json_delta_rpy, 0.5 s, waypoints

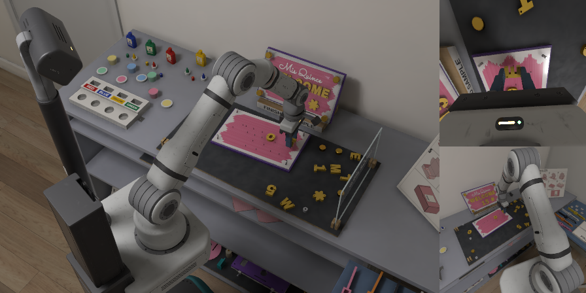R 649 54 66, -1 0 -100, -94 -33 1, 33. Base. Camera -318 -828 1487, 40 54 -74, 77 -63 -5

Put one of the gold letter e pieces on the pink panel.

{"arm": {"position": {"x": 7.3, "y": 13.9, "z": -18.3}, "rotation": {"roll": 0.0, "pitch": -0.5, "yaw": 2.0}, "grip": 0.21}, "base": {"forward": 0.2, "left": 0.0, "turn_left": 0.0}}
